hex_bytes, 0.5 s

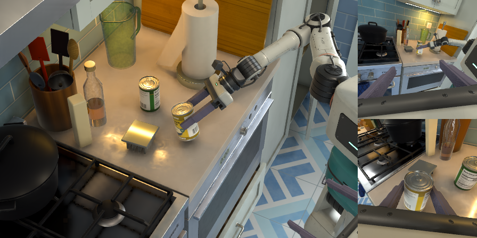R 6 1308 1335, -78 56 -28, -19 23 96, 70. L 314 1141 869, -56 28 78, 71 -33 63, 128. Camera 1399, 0 70 71, 100 0 0

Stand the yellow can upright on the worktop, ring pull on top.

7BC7D88448C79A44B988A800800800800800800000
